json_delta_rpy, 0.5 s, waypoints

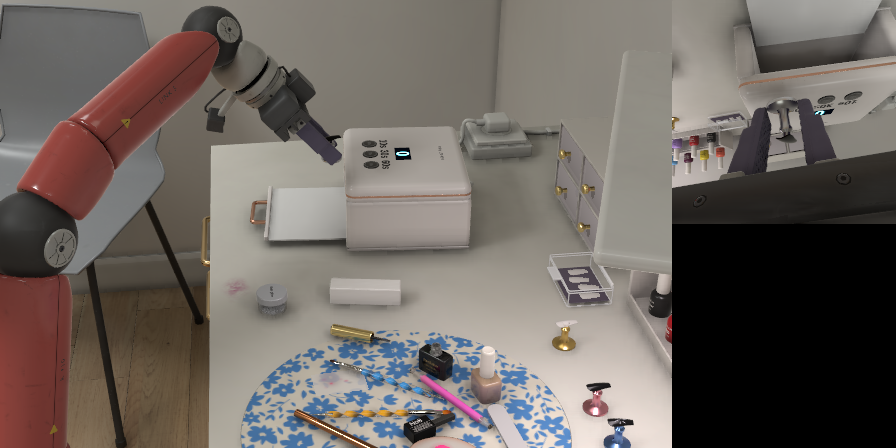R 571 -51 140, 50 -42 -76, 65 76 0, 26. Camera -407 -877 752, 67 56 -50, 63 -77 -2

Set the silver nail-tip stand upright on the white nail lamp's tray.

{"arm": {"position": {"x": 14.7, "y": 71.1, "z": -53.7}, "rotation": {"roll": 0.4, "pitch": 0.3, "yaw": -9.4}, "grip": 0.20}}
